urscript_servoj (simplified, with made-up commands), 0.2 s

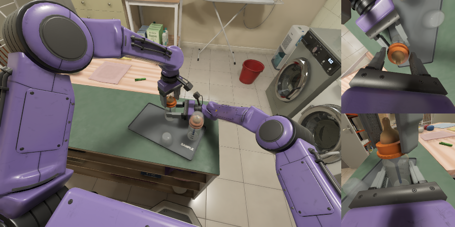R joints 91 -6 29 51 85 -74 67, 560 138 68, -11 98 -14, 99 11 0, 55. L joints 136 3 21 85 -3 -65 97, 560 135 138, 0 0 -100, -81 59 0, 64. Torso joints 711. Base. Camera 123 19 620, 59 16 -79, 25 -97 0
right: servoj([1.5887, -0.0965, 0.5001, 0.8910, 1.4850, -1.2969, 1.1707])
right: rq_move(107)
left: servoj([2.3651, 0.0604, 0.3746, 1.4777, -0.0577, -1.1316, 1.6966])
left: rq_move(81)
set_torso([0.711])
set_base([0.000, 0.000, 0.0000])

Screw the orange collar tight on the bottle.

right: servoj([1.5871, -0.0971, 0.5001, 0.8883, 1.4846, -1.2980, 1.1735])
right: rq_move(122)
left: servoj([2.3623, 0.0613, 0.3735, 1.4753, -0.0582, -1.1314, 1.6949])
left: rq_move(118)
set_base([0.000, 0.000, -0.0002])
